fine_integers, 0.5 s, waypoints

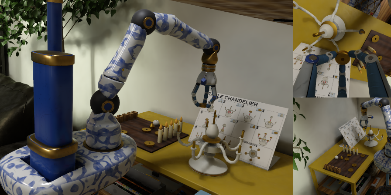R 461 -207 269, 0 0 -100, 18 98 0, 34, tips 0 -24 146, 23 13 146, -21 13 146. Base. Camera -631 -772 582, 75 62 -25, 65 -76 7
46074,-20712,26860,-2817,-31258,-24,3444,0,-2450,14570,2316,1323,14596,-2091,1275,14590,0,0,0

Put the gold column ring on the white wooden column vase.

44787,-27468,29186,-1693,-31340,81,1992,0,-1558,14230,924,722,14000,-820,721,14087,-14,23,0
